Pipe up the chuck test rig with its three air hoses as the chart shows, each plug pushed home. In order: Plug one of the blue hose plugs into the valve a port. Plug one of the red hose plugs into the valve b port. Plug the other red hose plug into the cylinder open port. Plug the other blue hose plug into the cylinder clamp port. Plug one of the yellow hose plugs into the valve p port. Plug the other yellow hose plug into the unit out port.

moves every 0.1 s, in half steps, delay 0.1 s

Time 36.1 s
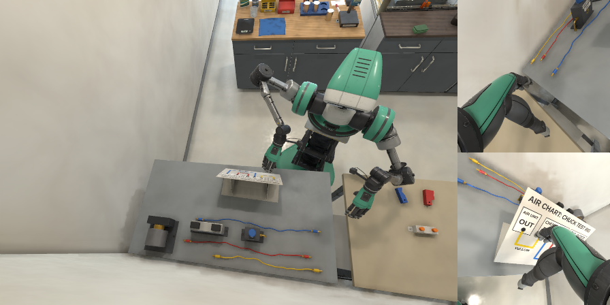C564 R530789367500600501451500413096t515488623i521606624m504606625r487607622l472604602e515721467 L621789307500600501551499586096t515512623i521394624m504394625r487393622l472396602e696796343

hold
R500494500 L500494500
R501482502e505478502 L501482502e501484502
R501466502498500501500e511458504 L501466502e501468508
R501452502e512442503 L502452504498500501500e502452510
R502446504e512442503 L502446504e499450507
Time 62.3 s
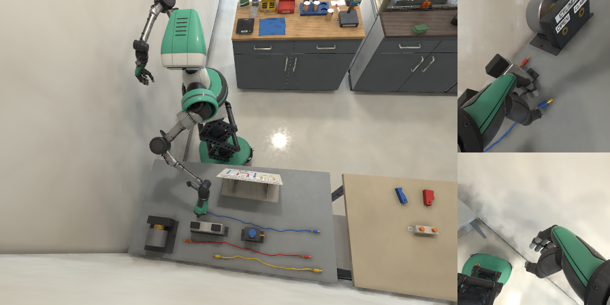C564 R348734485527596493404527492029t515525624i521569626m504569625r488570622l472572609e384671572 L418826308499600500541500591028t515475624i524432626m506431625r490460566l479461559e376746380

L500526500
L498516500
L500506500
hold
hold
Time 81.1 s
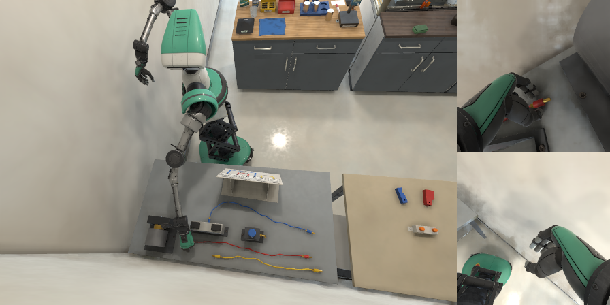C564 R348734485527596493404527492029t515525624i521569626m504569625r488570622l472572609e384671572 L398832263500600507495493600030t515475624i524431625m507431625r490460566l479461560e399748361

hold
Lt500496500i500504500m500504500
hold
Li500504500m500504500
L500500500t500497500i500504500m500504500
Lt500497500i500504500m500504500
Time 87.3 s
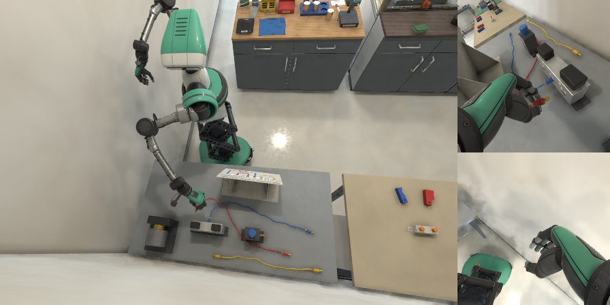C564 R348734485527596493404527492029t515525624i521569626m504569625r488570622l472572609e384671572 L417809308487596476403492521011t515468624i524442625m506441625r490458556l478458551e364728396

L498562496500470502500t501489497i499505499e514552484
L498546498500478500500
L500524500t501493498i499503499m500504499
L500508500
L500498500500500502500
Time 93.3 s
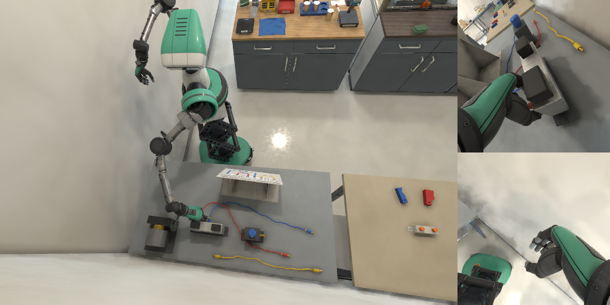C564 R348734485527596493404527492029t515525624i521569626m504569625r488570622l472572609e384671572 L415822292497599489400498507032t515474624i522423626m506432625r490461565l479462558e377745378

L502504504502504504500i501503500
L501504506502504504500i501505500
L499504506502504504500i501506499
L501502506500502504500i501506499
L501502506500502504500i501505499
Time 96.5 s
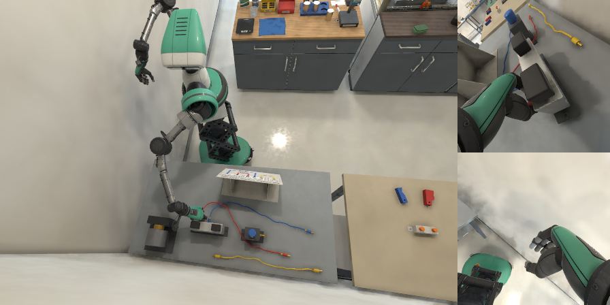C564 R348734486527596493404527492029t515525624i521569626m504569625r488570622l472572609e384671572 L415823293492599492401493509008t511463624i523441625m507439625r490459558l479460553e377744377

Lt509465481r500499498l500499498
hold
hold
Lt505481493i499510496m499509496
Lt501500500i501500500m500501500r500500501l500501501
Lt501501500i500499500m500499500
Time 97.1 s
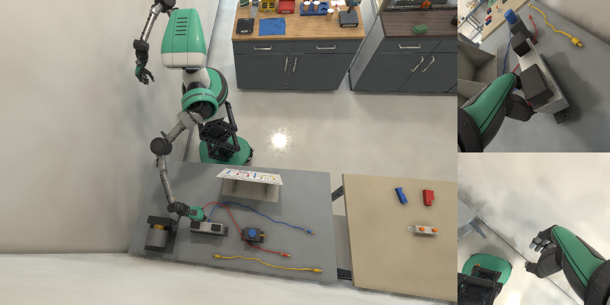C564 R348734486527596493404527492029t515525624i521569626m504569625r488570622l472572609e384671572 L415823292492599492401493509008t509463623i522440625m507439625r490458556l478459551e378744377

Lt501501500i500498500m500498500
Lt501501500i501497500m500498500
Lt501502500i501497500m500497500
Lt503509500i502492500m500494500r500502503l500500502
Lt504507501i502491500r500501504l501500503
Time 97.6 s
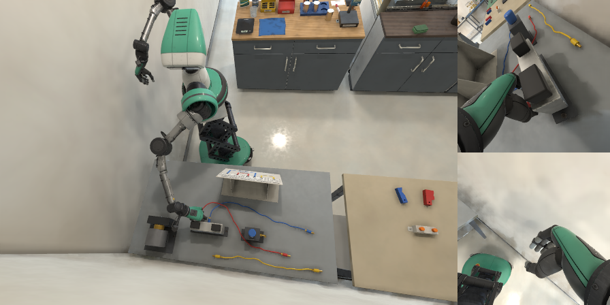C564 R348734486528596493404527492029t515525624i521569626m504569625r488570622l472572609e384671572 L415823292492599491401493509014t510467624i521438625m507436625r490458557l478460552e378744377

Li503491500m500498500l501501503
L502498486t502501500i504491500m500501500r500500502l501501505
Lr500500502
Lt501500500i505492501r500500502l500500504
L507498487i505492501r500500502l500500502
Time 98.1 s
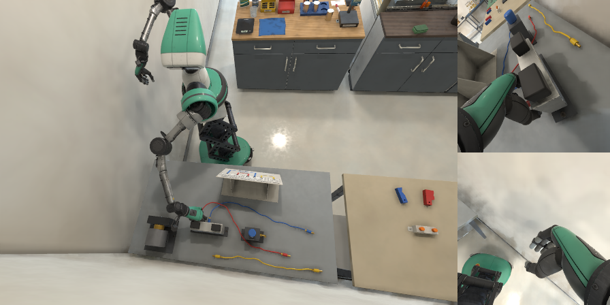C564 R348734486528596493404527492029t515525624i521569626m504569625r488570622l472572609e384671572 L414823292492599491401493509024t514473624i521434624m507433625r490460562l479461558e377744377

L507496491502504500500r500500502
L507494495i506491502r500500502
L506494501504504500500i507492502r500500502e496486500
L505494509504506500500e492484503
L506494513i505496501
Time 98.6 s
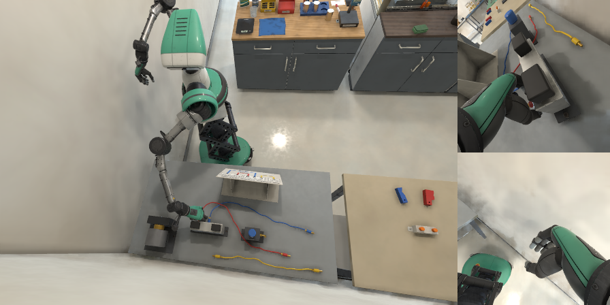C564 R348734485528596493404527492029t515525624i521569626m504569625r488570622l472572609e384671572 L415822293492599492401493509027t514473624i526429626m507433625r490460565l479461559e377743377

L504494514504504500500i503499500
L503496512i500501500
L503498510i495506499
Li495506499
Li496506499
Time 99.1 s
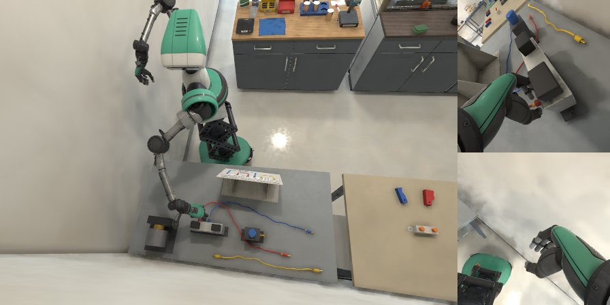C564 R348734485527596493404527492029t515525624i521569626m504569625r488570622l472572609e384671572 L417821296492600494401493511027t514473624i526429626m507433625r490460566l479461559e375741379

hold
Li499501500
Lt501495500i500504500m500505500
Li500504500
Lt500495500i500504500m500505500
Lt500495500i500505500m500505500
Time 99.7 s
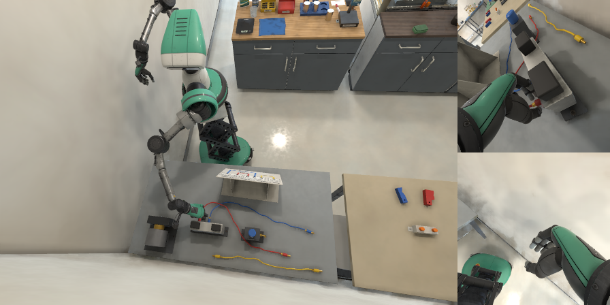C564 R348734485527596493404527492029t515525624i521569626m504569625r488570622l472572609e384671572 L416821296492600495401493512021t515471625i524435625m507435625r490460566l479461559e375741379

Lt500495500m500505500
Lt500499500i500505500m500505500
Lt500501500i499500500m500505500
Lt501489497i499504499m499504498
Lt503471488i498512495m499510494r500500498l500500498
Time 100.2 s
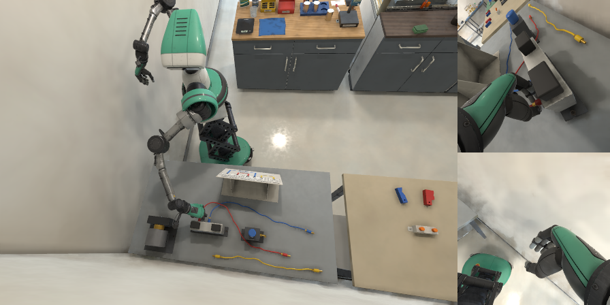C564 R348734485527596493404527492029t515525624i521569626m504569625r488570622l472572609e384671572 L416821296492600495401493512011t515468625i524440626m507442626r490460566l479461559e375741379

Lt506457477i497520491m498517489r500500497l501500497
Lt506457475i496522490m498520488
Lr500500497l501499497
Lr500500497
Lt506457475i497523490m496520489l500500498
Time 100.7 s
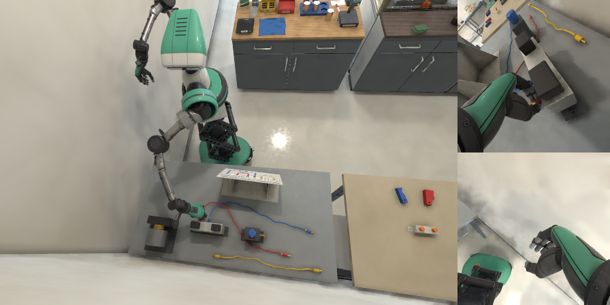C564 R348734485527596493404527492029t515525624i521569626m504569625r488570622l472572609e384671572 L416821296492600495401493512006t515464624i523441625m508443625r491460562l479461556e375741379

Lr499500497l500500498
L500498498
L500500496m497520489r500499497l500499498
L499500494
L499500490
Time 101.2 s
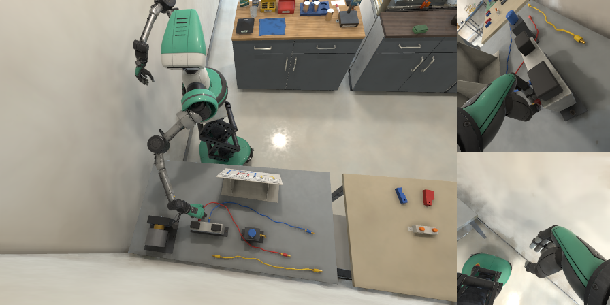C564 R348734485527596493404527492029t515525624i521569626m504569625r488570622l472572609e384671572 L416821296492600495401493512006t514464624i519442625m507444625r490460558l479460553e375741379

L498500486i501523489r499499499l500499498
L498500482
L498500480
L497500478m498520488r500499499
L495500478498502500500
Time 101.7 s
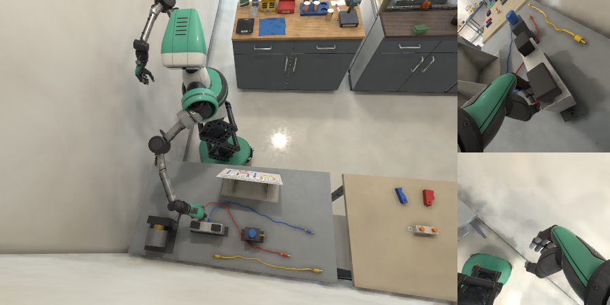C564 R348734486527596493404527492029t515525624i521569626m504569625r488570622l472572609e384671572 L416821295492600496401493511006t513464624i522442625m507444625r490458557l478458551e376742377

L496502480t507461480i498519492m498518491
L496504482t507467484i499516494m500514493r500499500l500500501
Lt506472488i499513495m500512494r500500501
L496504482t504477491i498510496m499510495r500500502l501501502
Lt503482494i497508497m498507497r500501502l501501502
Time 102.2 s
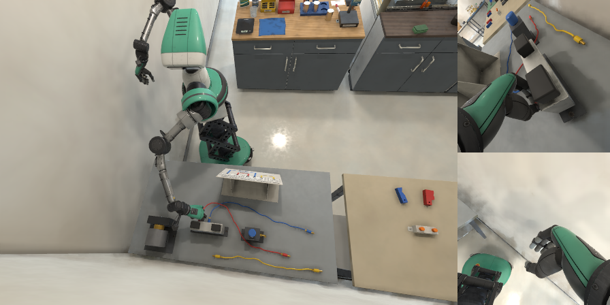C564 R348734486527596493404527492029t515525624i521569626m504569625r488570622l472572609e384671572 L416821295493600496401493511004t514463624i525443625m508445625r490457556l478458551e377742377

Lt503487496i499505498m499504498r500501503l501501502
L496504484t503492498i500503499m500502499r500501503l500501503
L497504488r500501503
L497502494l500500502
L498502500r500500502l501500502
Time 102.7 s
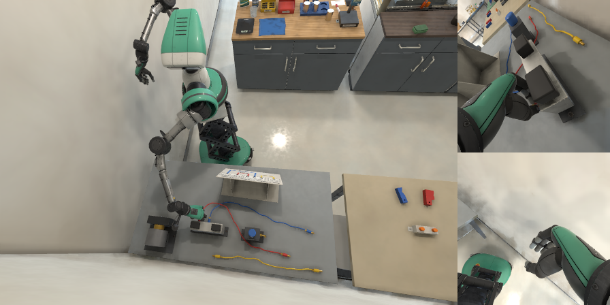C564 R348734486527596493404527492029t515525624i521569626m504569625r488570622l472572609e384671572 L416821294492600496401493511006t513465625i523443625m506445625r490459561l478460555e377742377

L498502504
L499502506
L499502506
Lt500491498
hold
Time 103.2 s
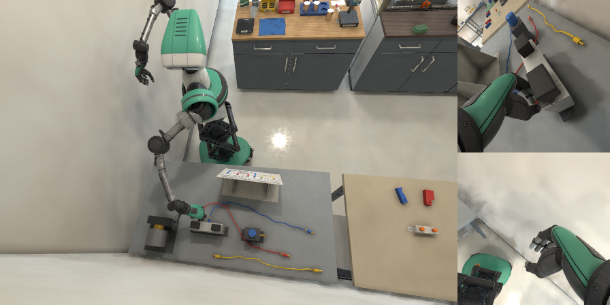C564 R348734485527596493404527492029t515525624i521569626m504569625r488570622l472572609e384671572 L416821295492600495401493512006t515464625i524442625m507445625r490459563l479460557e375741378

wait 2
Lt499496498i500502499m500501499
Lt500500499i500501500m500501500
Lt500501500i500499500m500499500
Lt500502500i500498500m500498500
Lt500502500i500497500m500497500
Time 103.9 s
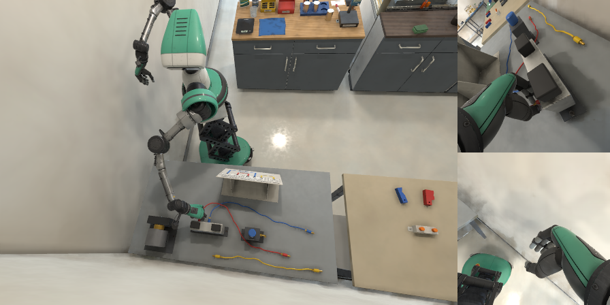C564 R348734485527596493404527492029t515525624i521569626m504569625r488570622l472572609e384671572 L416821295492600495401493512008t515466625i524441626m507444625r490459563l479460557e375741379

Lt500503500i500497500m500496500
Lt500509500i500492500m500491501r500500501l500500501
Lt500509500i500491500m500489501r500500502l500500502
Li500494500
Lr500500502
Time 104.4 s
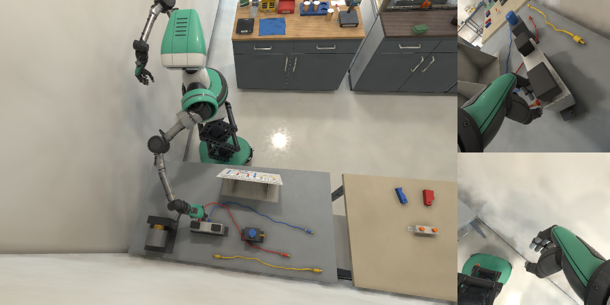C564 R348734485527596493404527492029t515525624i521569626m504569625r488570622l472572609e384671572 L416821295492600495401493512027t515474625i524432626m507433626r490459564l479460558e375741379

Lr500501501l500501501
Lr500501501
hold
Lt500499500
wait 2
L500496502
L502492504
L503484506
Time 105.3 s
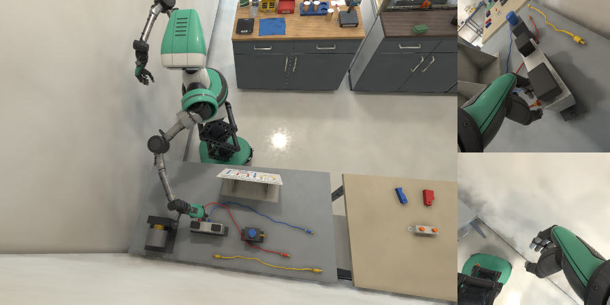C564 R348734485527596493404527492029t515525624i521569626m504569625r488570622l472572609e384671572 L416821296492600495401493512029t515475625i524431626m507431626r490460566l479461559e375741379

L501476510e491478505
L504466518498500500500
L507458529494500501500
L509452539492500499500
L508448549488498499500
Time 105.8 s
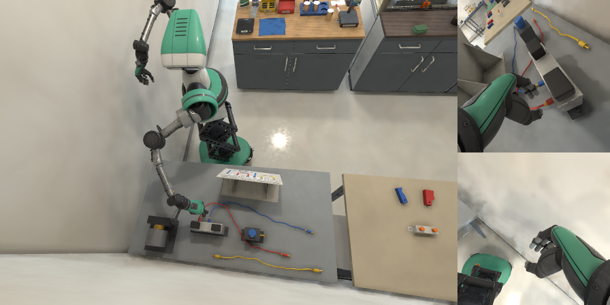C564 R348734485527596494404527492029t515525624i521569626m504569625r488570622l472572609e384671572 L417814299492599493401493512029t515475625i524431626m507431626r490460566l479461559e371735383

L508454547488498501500e473460545
L506466536492500501500
L504482520496500500500
hold
hold
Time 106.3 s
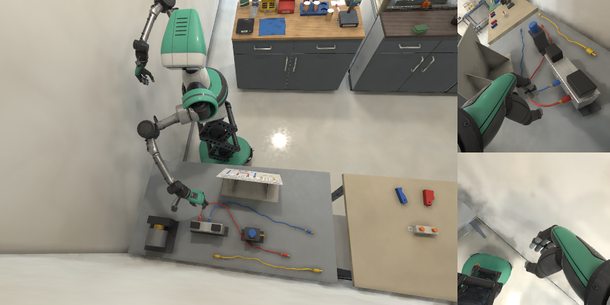C564 R348734485527596493404527492029t515525624i521569626m504569625r488570622l472572609e384671572 L419803309491598484401493512029t515475625i524431626m507431626r490460566l479461559e365727393

hold
hold
R503490528500504500500 L486476502500504500500
R507480558500512500500 L472450503502508502500
R512472585500518500500 L461430507505512505500e494448521
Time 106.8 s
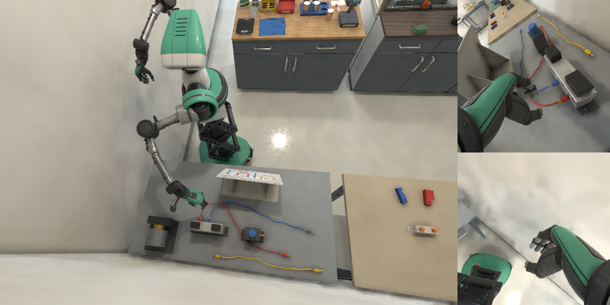C564 R348732488527596493404527494029t515525624i521569626m504569625r488570622l472572609e385672574 L417801309491598484401493514029t515475625i524431626m507431626r490460566l479461559e365726394

R514468599500524500500 L452422506507516507500
R514466605500530498500 L446418506509522509500
R512464605502534498500 L442418505511526509500
R512464605504536498500 L440420501513530511500e510432517
R514466601504534500500 L440426501513530509500e522414512
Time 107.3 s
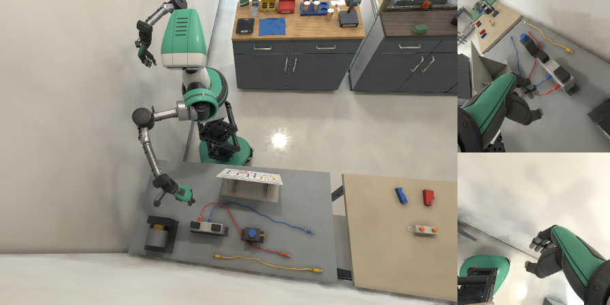C564 R351724514525596485406527518029t515525624i521569626m504569625r488570622l472572609e394690592 L403780311482598495406484531029t515475625i524431626m507431626r490460566l479461559e364712401

R511474579502526500500 L452444502511524507500e525422507
R509482557502518498500 L466462502507518505500e519452504
R505484544504514498500 L474472501507514505500e514468502
R505484540504514500500e505518505 L474474499506512503500e514470500
R505484542504514500500e529504507 L474474499506512503500e512474501
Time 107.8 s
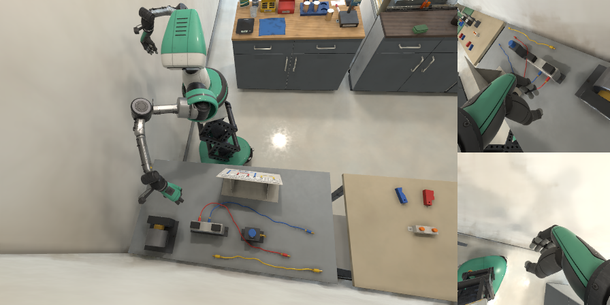C564 R354718531522596481411528536029t515525624i521569626m504569625r488570622l472572609e393708599 L394768312477597506414477545029t515475625i524431626m507431626r490460566l479461559e369696402

R508482551502514500500e557496507 L466468502506514503500e510478503
R509480561500516500500e575494507 L460462503506516503500
R510478565500516500500e575494503 L458458503509516505500
R509480561502512500500e568494500 L460462503506514503500
R506484548502508500500e550496498 L466472502504510502500
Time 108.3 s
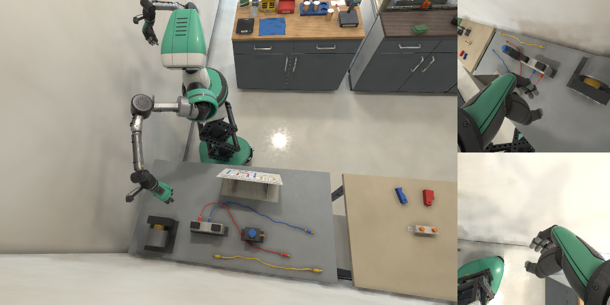C564 R355713546519596478417528549029t515525624i521569626m504569625r488570622l472572609e407708601 L383758313475596516422471555029t515475625i524431626m507431626r490460566l479461559e372690403

R503492524 L480486500502506502500
hold
R500500500 L500500500
hold
B499501502
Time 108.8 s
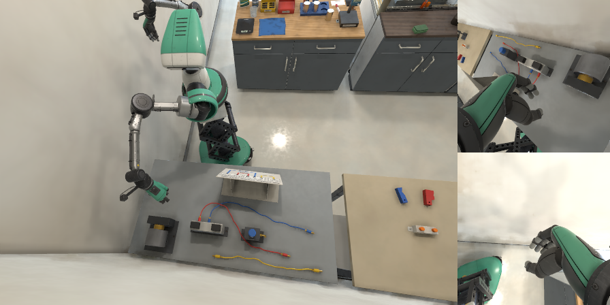C564 R356711550519596478418528551029t515525624i521569626m504569625r488570622l472572609e413708601 L380755313476595518424469557029t515475625i524431626m507431626r490460566l479461559e372689403

B496504510
B489509524
B482514540
B476519553
B472523563
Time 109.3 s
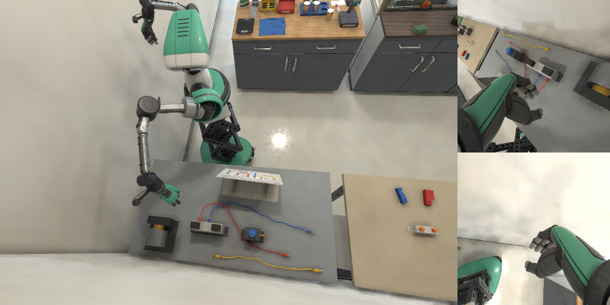C564 R355712544521596479415528545029t515525624i521569626m504569625r488570622l472572609e410708597 L394755309475595516420470552029t515475625i524431626m507431626r490460566l479461559e382689398

B469525570
B467526573
B467526573
B469524569
B473521561
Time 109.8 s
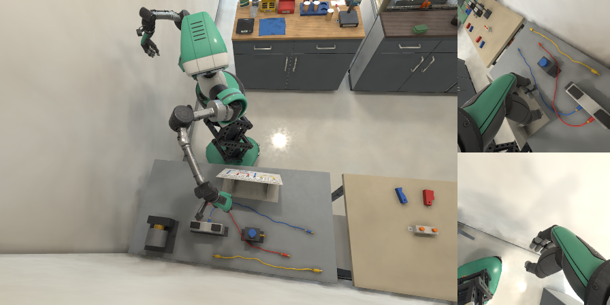C564 R362711514525596486406528520029t515525624i521569626m504569625r488570622l472572609e400708582 L464755298471595509409469528029t515475625i524431626m507431626r490460566l479461559e422689382

B478518549
B484514535
B491508520
B497503509
B500504511
